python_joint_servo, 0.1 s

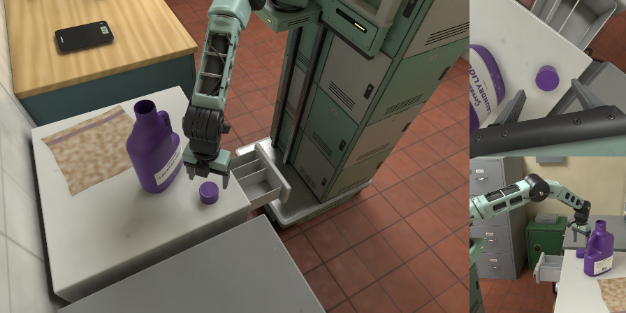R joints -34 71 16 54 -19 57 4, 729 321 942, 0 0 -100, -72 69 0, 87. Torso joints 811. Camera 886 746 1642, -29 -53 -80, -89 46 3
arm.servo_j([-0.593, 1.238, 0.284, 0.950, -0.323, 0.992, 0.064])
arm.gripper.move(0.087)
torso.move(0.811)

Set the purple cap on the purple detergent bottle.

arm.servo_j([-0.595, 1.250, 0.283, 0.943, -0.323, 0.987, 0.066])
